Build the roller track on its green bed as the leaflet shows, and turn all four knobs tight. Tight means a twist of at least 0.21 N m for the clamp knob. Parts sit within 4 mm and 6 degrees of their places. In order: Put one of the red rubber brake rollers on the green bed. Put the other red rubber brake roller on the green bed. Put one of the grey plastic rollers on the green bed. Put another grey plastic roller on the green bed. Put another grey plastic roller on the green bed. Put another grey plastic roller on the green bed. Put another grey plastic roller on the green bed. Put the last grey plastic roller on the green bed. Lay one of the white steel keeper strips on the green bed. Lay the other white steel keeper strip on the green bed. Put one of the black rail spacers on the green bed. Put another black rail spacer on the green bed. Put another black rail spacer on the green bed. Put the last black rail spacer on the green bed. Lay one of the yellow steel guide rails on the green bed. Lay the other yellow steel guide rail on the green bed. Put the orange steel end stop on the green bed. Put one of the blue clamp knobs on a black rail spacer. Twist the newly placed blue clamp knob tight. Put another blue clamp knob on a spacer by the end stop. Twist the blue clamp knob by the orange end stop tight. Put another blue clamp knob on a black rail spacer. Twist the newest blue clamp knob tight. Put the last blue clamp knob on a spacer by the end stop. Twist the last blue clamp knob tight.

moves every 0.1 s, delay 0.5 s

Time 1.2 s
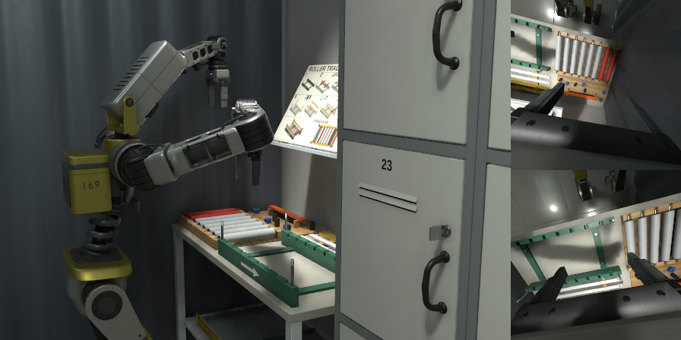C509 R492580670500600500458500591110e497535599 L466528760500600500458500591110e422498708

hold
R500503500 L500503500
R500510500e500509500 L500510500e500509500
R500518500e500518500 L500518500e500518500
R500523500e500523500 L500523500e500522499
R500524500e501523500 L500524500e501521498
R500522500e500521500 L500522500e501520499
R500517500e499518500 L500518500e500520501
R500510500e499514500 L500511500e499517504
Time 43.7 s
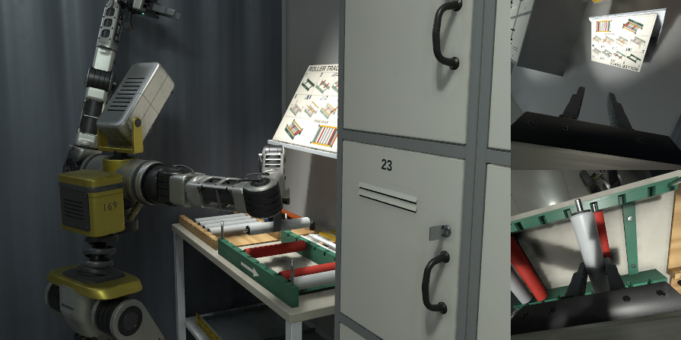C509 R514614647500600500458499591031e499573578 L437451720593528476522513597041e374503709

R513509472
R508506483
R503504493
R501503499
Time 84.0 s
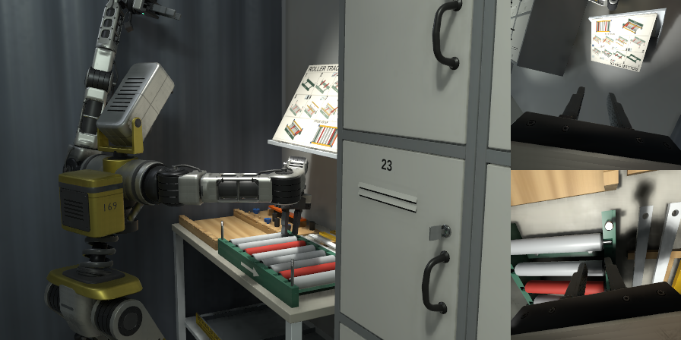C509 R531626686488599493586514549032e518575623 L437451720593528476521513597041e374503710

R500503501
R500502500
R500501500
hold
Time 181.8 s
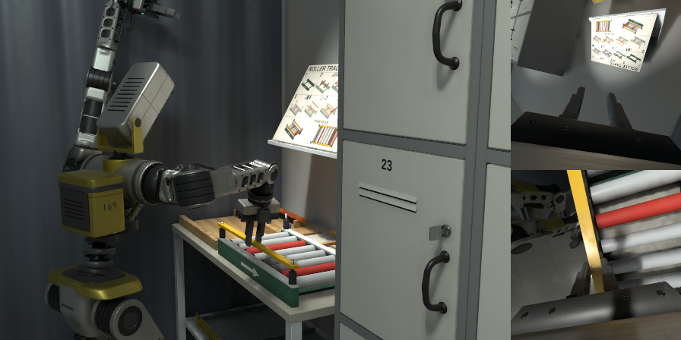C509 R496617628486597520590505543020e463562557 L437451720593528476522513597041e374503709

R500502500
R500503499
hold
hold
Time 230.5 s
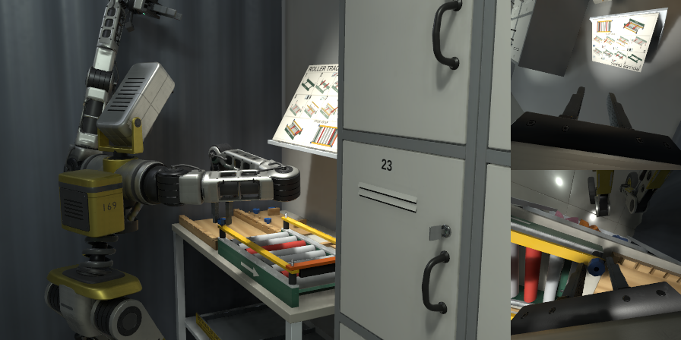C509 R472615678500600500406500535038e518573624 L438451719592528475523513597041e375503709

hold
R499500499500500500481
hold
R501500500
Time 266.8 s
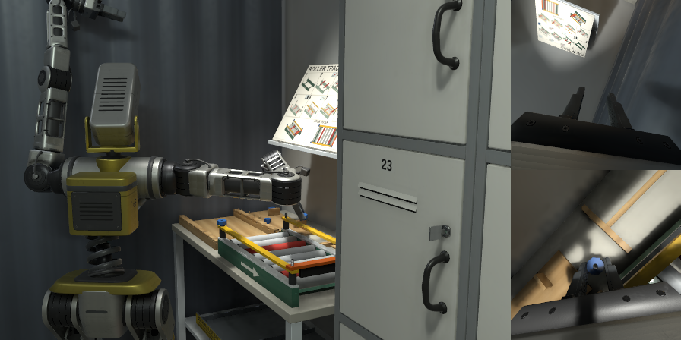C509 R540618706546589500484508402029e519579635 L391451733590528533462513592041e345503689

R511486447500518501500e477493475 Le500500500
R511486447500518501500e479497479
R511486447500518502500e481498482
R510486448500518502500e482497485
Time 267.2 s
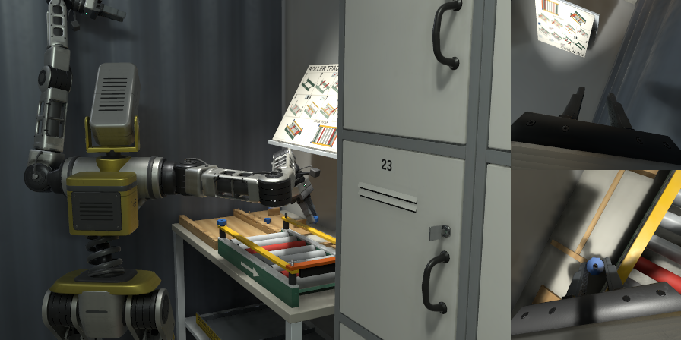C509 R547614679542590487454508412029e508572615 L391451733590528533462513592041e345503689

R510487448499519501500e485495488
R510487449499519501500e487493491
R512488451499518502500e492493495
R514490453499518502500e498494499
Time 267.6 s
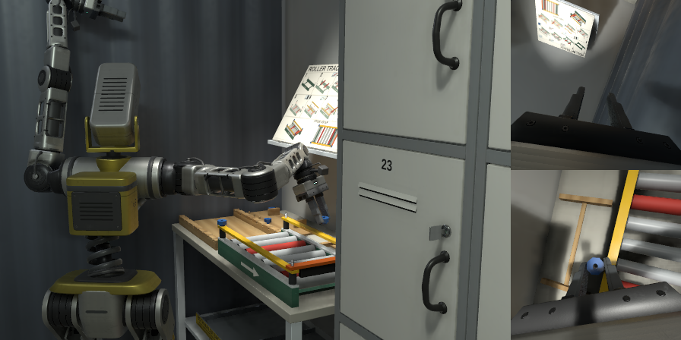C509 R551609659536591478434508425029e500570607 L391451733590528533462513592041e345503689

R516494456498518501500
R518499459497518501500
R521503464497518501500
R523507469497517501500
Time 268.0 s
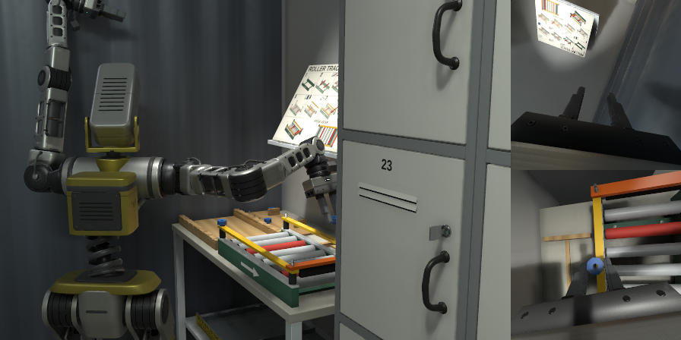C509 R555603636526591469416506447029e493568601 L391451733590528533462513592041e345503689

R521509478498513501500
R516508487498509500500
R509506494
R503504499
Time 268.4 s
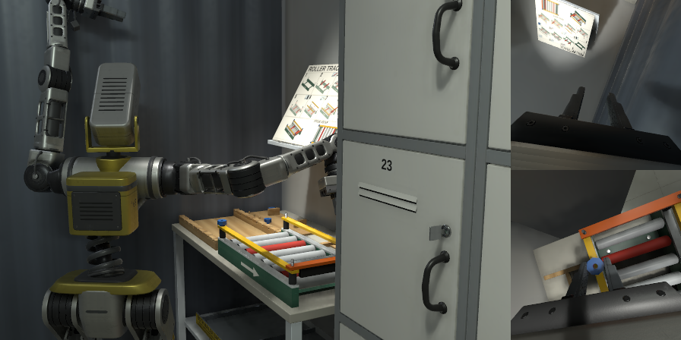C509 R563600614512591461403502475029e495564603 L391451733590528533462513592041e345503688

R501502500500500500500
R500502500
R500502501
R500502501
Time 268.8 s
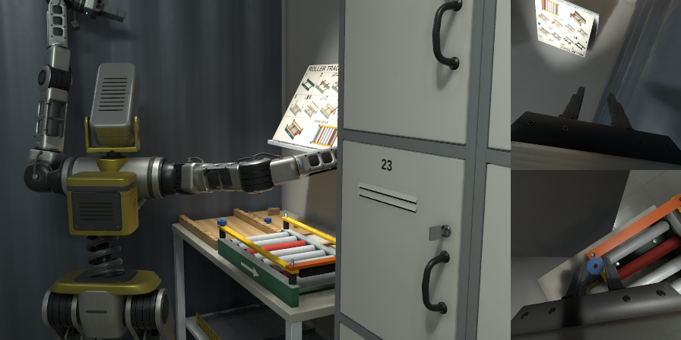C509 R570603605503590457400500493029e500564608 L391451733590528533462513592041e345503688

hold
hold
hold
R501502495
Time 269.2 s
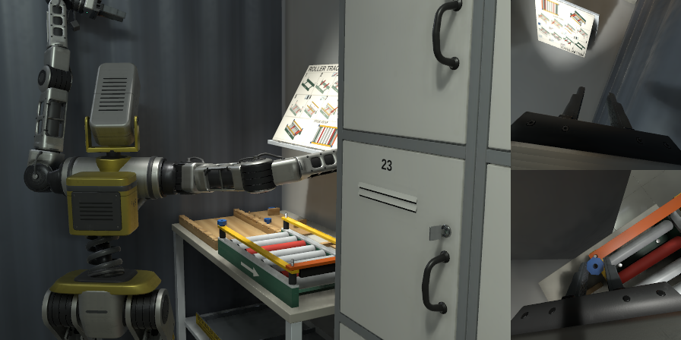C509 R571605605503590457400500493029e501565608 L391451733590528533462513592041e345503688

R501505490
R501505489
R502504491
R501504495
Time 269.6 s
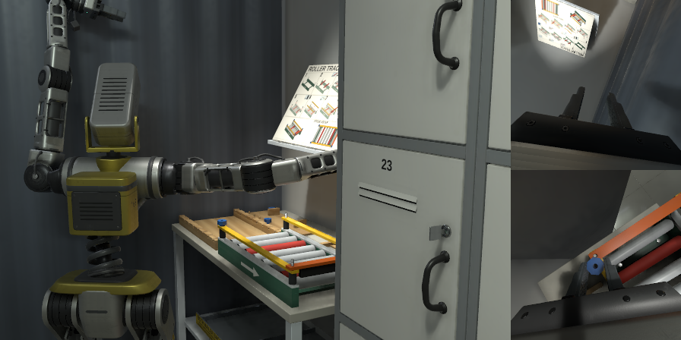C509 R571605605503590457400500493029e501565608 L391451733590528533462513592041e345503688

R501504499
R500504500e499506499
R500504500
R500505500
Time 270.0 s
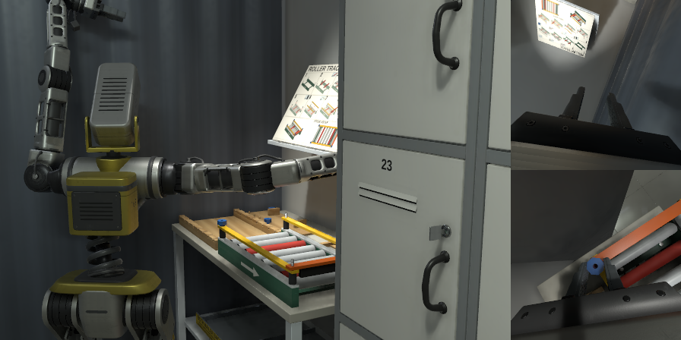C509 R572607601503590457400500493029e500565608 L391451733590528533462513592041e345503688

R500506500
hold
hold
hold
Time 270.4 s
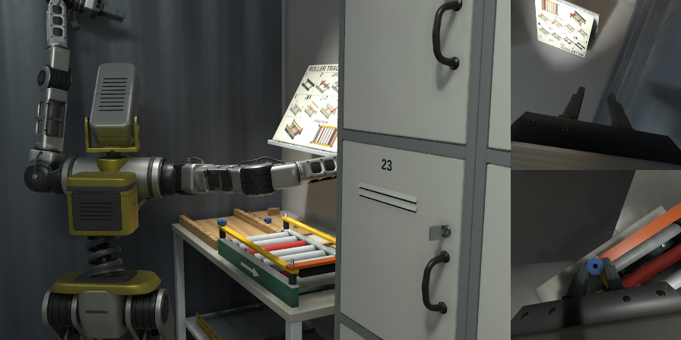C509 R572609600503590457400500493029e500567608 L391451733590528533462513592041e345503689

R500503500
R500506500
R500505500
R501502501
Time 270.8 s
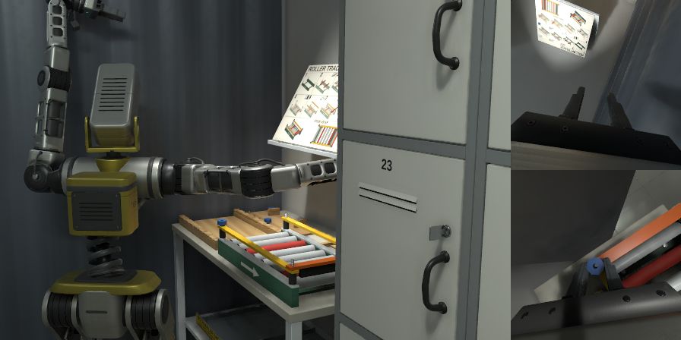C509 R572610600503590457400500493029e500568607 L391451733590528533462513592041e345503689

hold
hold
R501501501500500500510
R501501501500500500509
R500501500
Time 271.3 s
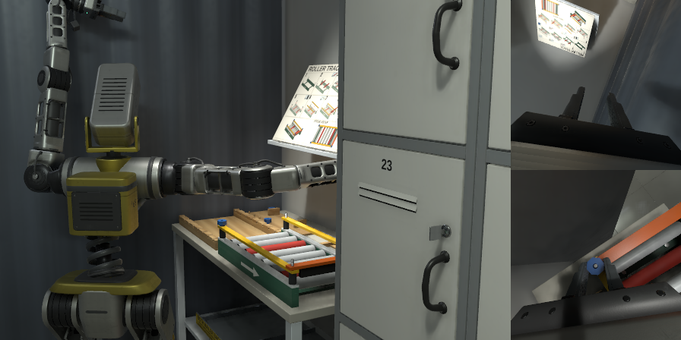C509 R572612600503590456400500493029e500568607 L391451733590528533462513592041e345503689

hold
R500500499501500500500
R500500500503501500500
R500501500505503499500
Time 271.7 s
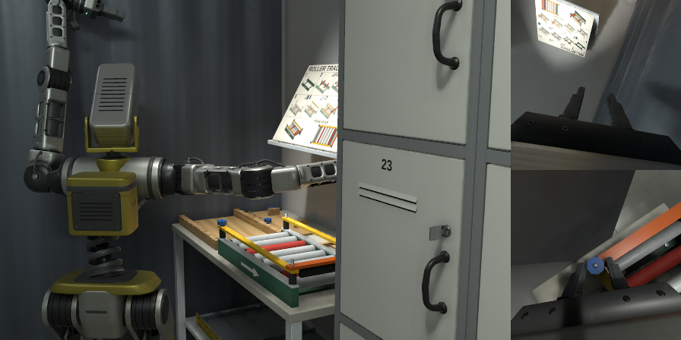C509 R572612601503590456400500493038e501568608 L391451733590528533462513592041e345503689

R500501500508506499500
R500501500511507499500
R500502501513508499500
R499502500514509499500
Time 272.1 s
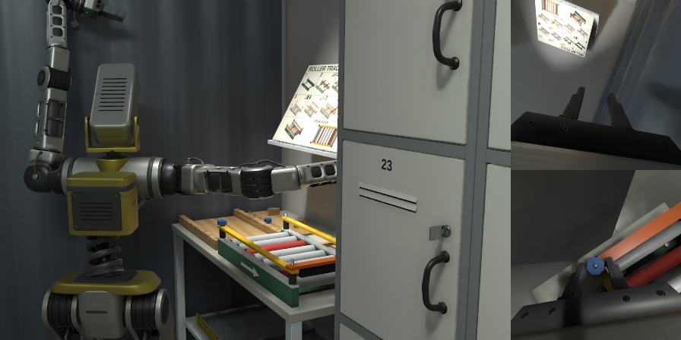C509 R572612600502591458400500494038e500569607 L391451733590528533462513592041e345503689

R500502500514509499500
R500501500514509499500
R500501501512508500500
R501501501510506500500
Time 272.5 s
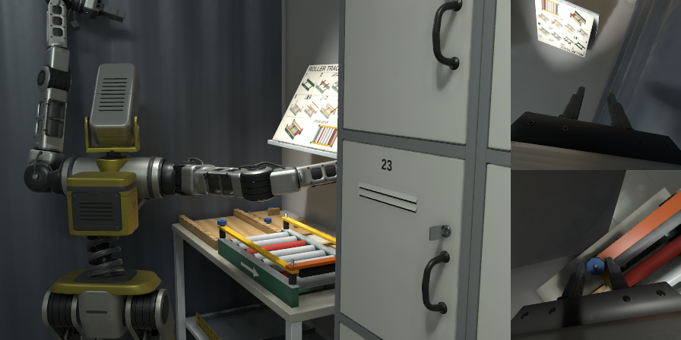C509 R572613601501595470400502503038e500570607 L391451733590528533462513592041e345503689

R501500501507504499500
R500500500504503499500
hold
R500500500
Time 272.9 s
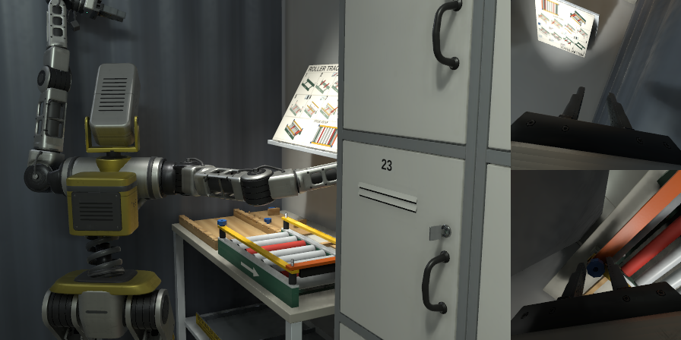C509 R572613601499600493402501518038e501572608 L391451733590528533462513592041e345503689

hold
hold
R500500500500479500500
R500500500500458500500
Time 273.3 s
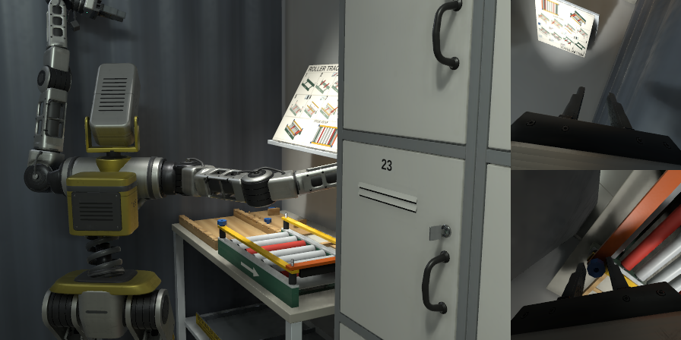C509 R572613601500600500403500523038e501573608 L391451733590528533462513592041e345503689

R500500500500451500500e501500501
R500500500500450500500 Le502499499
R500500500500449500500
R500500500500450500500
R500500500500450500500
R500500500500450500500e500501500
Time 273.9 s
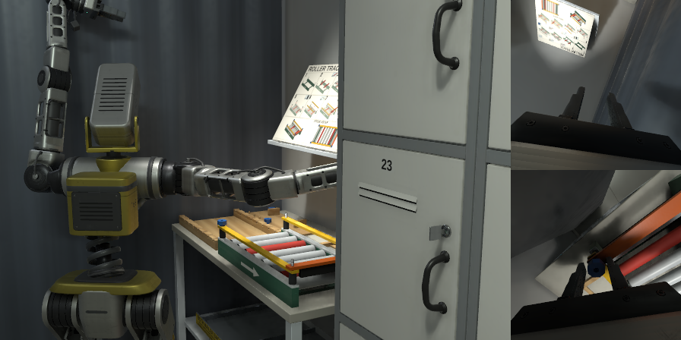C509 R572613601500600500400500492038e501572608 L391451733590528533462513592041e345503689

R500500500500450500500 Le499500500
R501500500500450499500
R500500500500450499500
R500500500500450500500
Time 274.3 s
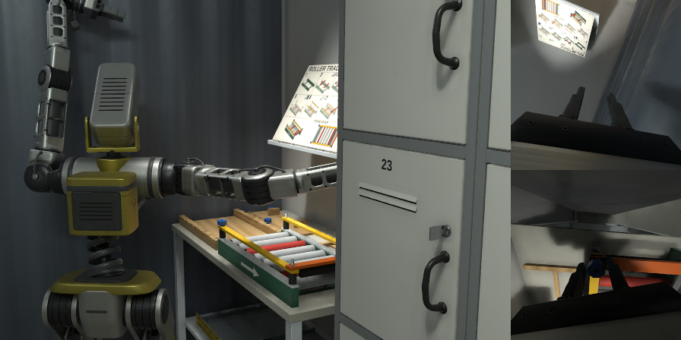C509 R572613601500600500440500420038e501571608 L391451733590528533462513592041e345503689

R500500500500450500500
R500500500500450500500
R500500500500450500500e500501500
R500500500500450500500
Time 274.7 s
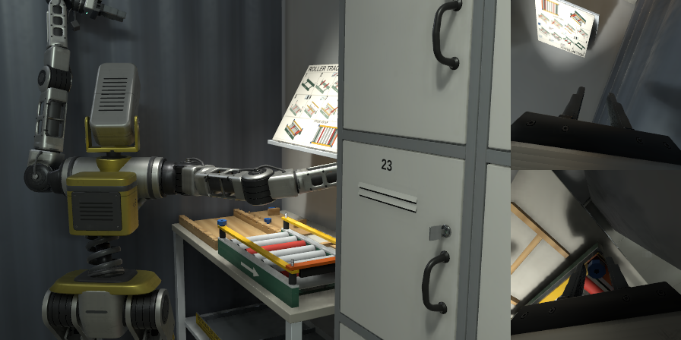C509 R572613601500600500503500400038e501571608 L391451733590528533462513592041e345503689

R500500500500450500500
R500500500500450500500
R500500500500450500500
R500500500500452500500e501501501
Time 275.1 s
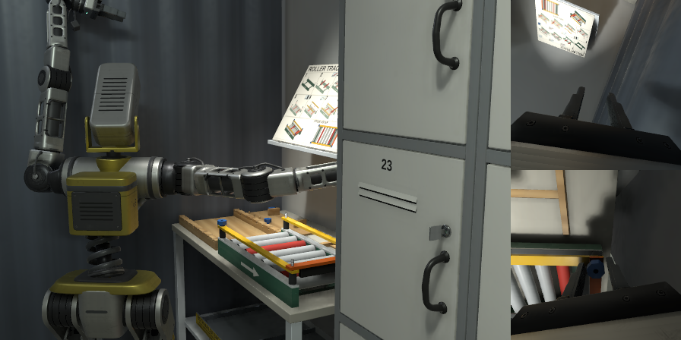C509 R572613601500600500571500429038e501570608 L391451733590528533462513592041e345503689

R500500500500463500500 Le498501502
R500500500500477500500
R500500500500489500500
hold
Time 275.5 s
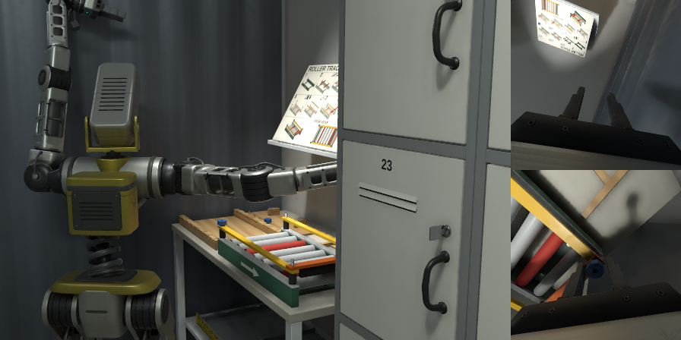C509 R572613601500600500600500507038e501569608 L391451733590528533462513592041e346503688

hold
R500500500500501500481
hold
hold
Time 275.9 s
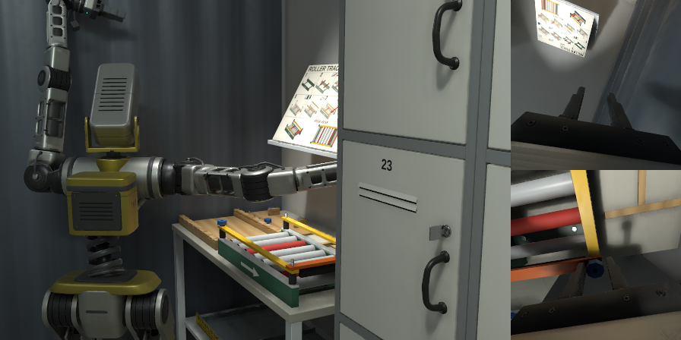C509 R572613601500600500586500551038e501570608 L391451733590528533462513592041e345503689

hold
R501500500500503500500
R501500500500522500500
R501500500500543500500
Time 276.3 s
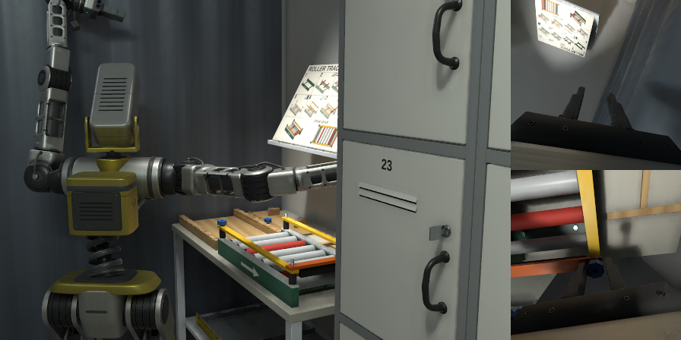C509 R572613601500600500585500553027e501570608 L391451733590528533462513592041e345503689

R501500500500553500500e502503501
R501500500500555500500
R501500500500555500500
R501500500500554500500
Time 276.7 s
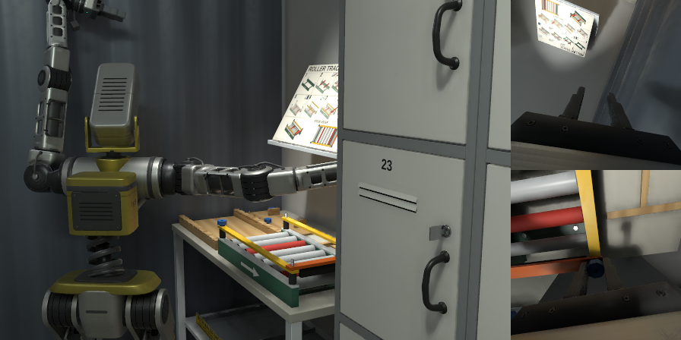C509 R572613601500600500591500541027e501570608 L391451733590528533462513592041e345503689

R501500500500554500500
R501500500500555500500e501503501
R501500500500555500500
R501500500500555500500
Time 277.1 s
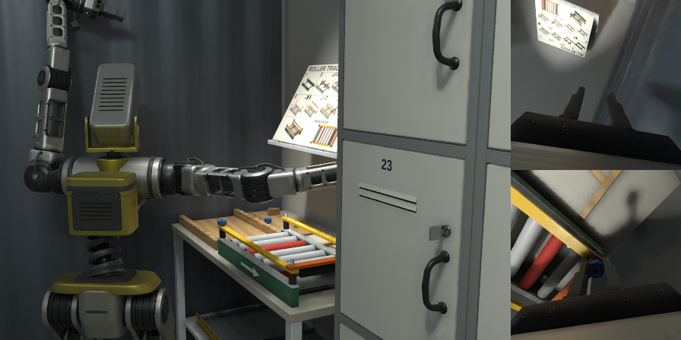C509 R572613601500600500596500472027e501570608 L391451733590528533462513592041e345503689

R501500500500555500500
R501500500500554500500e501503501
R501500500500554500500 Le503499498
R501499501500555500500
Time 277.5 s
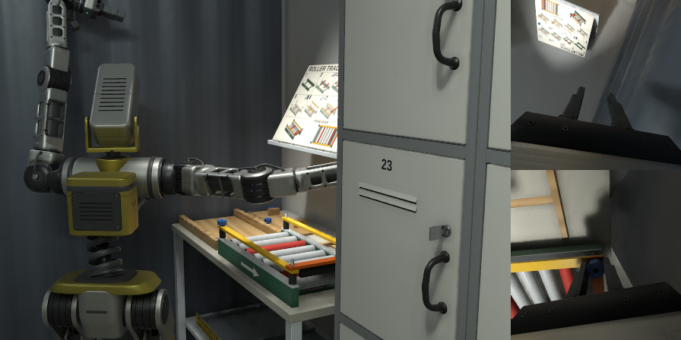C509 R572614601500600500546500411027e501571608 L391451733590528533462513592041e345503689

R501499501500555500500
R501499501500555500500
R501499500500555500500e502503502
R501499500500554500500
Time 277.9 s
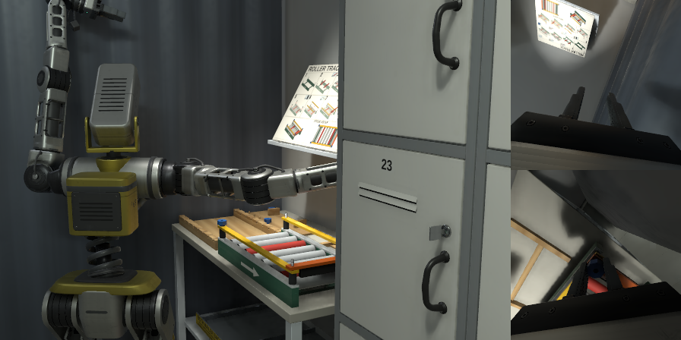C509 R572614601500600500457500410027e501572608 L391451733590528533462513592041e345503689

R501499501500554500500
R501499501500555500500
R501499501500555500500e502503502
R501499501500554500500 Le502499498
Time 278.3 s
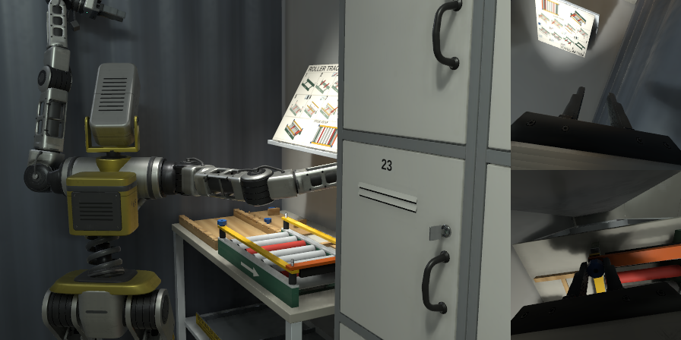C509 R572614601500600500408500460027e501572608 L391451733590528533462513592041e345503689

R501499501500554500500
R501499501500552500500
R501499501500539500500
R501499501500524500500
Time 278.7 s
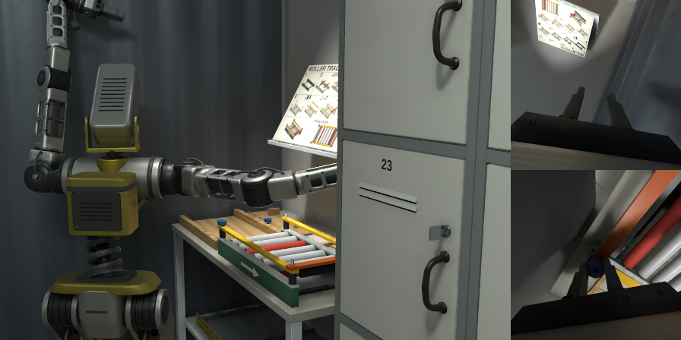C509 R572614601500600500413500549027e501574608 L391451733590528533462513592041e344503689

R501499501500512500500
hold
hold
R501499500500500500511
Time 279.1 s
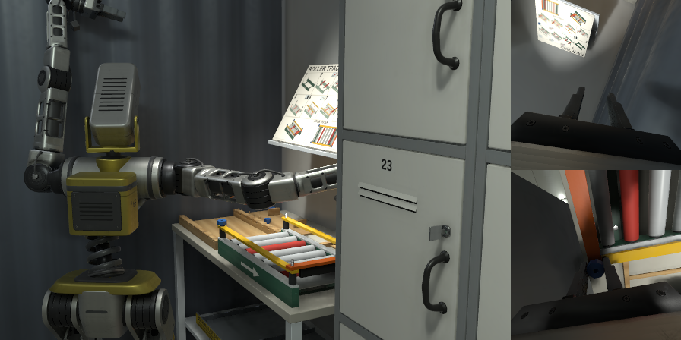C509 R572614601500600500466500594027e502574608 L391451733590528533462513592041e345503689

hold
hold
R500500500
R500500500500497500500
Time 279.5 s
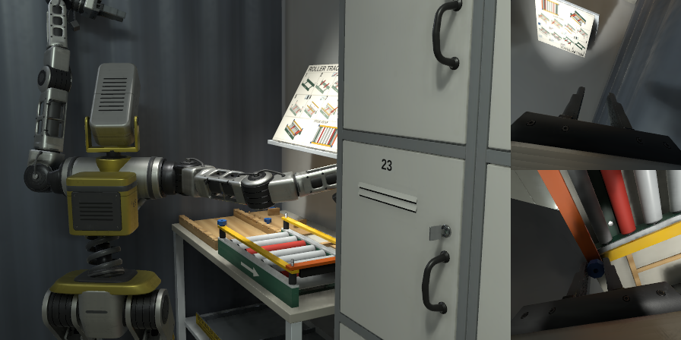C509 R572614601500600500476500597027e502574608 L391451733590528533462513592041e345503689

R500500500500478500500
R500500500500457500500e500501500
R500500500500447500500
R500500500500445500500
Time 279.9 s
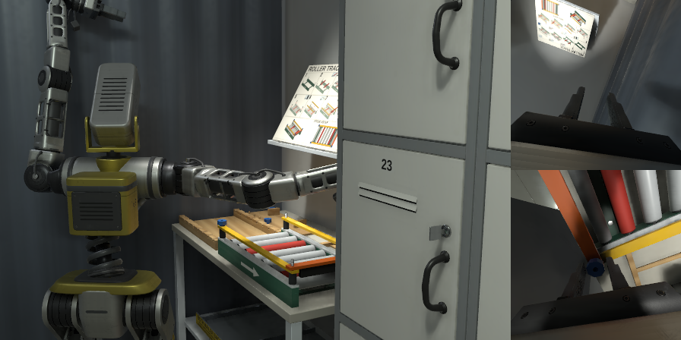C509 R572613601500600500476500597038e502574608 L391451733590528533462513592041e345503689

R500500500500445500500
R500500500500446500500
R500500500500446500500e500500500
R500500500500445500500
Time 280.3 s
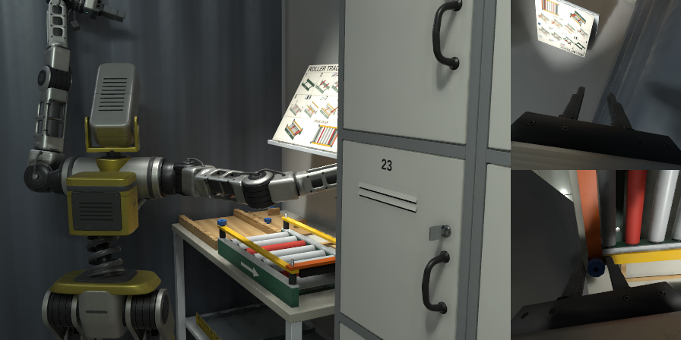C509 R572613601500600500437500578038e502574608 L391451733590528533462513592041e345503689

R500500500500445500500
R500500500500446500500
R500500500500446500500
R500500500500445500500e500500500
